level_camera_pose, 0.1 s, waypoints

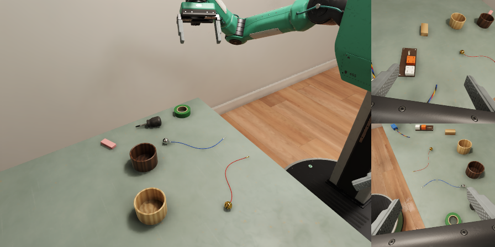R 31 341 856, 6 62 -78, -97 -13 -18, 110. L 294 415 259, -80 59 6, 9 1 100, 110. Camera 618, -3 63 78, 100 5 0
R508585464506562422403487482110 L573604315420559506509501600110

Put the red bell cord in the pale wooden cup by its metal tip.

hold
